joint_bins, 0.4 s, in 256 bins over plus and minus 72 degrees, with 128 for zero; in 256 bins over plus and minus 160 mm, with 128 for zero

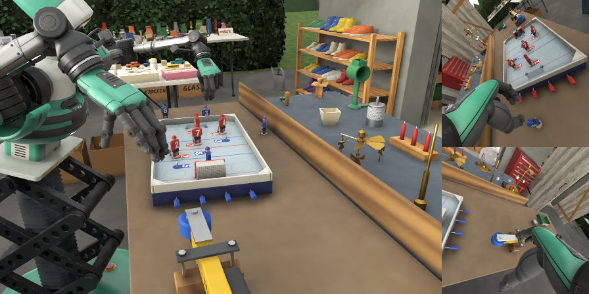R joints 121 93 -76 120 -99 89 -141, 457 -404 228, 0 0 -100, 97 -25 0, 96, tips 15 -12 123, 21 106 124, 4 106 125, -13 107 122, -28 104 102. L joints 90 88 -67 104 118 -72 -48, 478 349 113, 1 0 -100, -47 88 -1, 28, tips 15 -25 124, 24 -69 125, 6 -68 125, -10 -41 66, -21 -39 59. Torso joints 150. Base. Camera 674 -965 468, -10 91 -39, 99 10 -3

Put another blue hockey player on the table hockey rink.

128 128 128 128 128 128 128 255 128 128 128 128 128 128 128 128 128 128 128 128 128 128 128 125 131 126 124 133 127 115 77 128 128 128 128 128 128 128 128 128 128 128 128 128 128 128 128 128 128 128
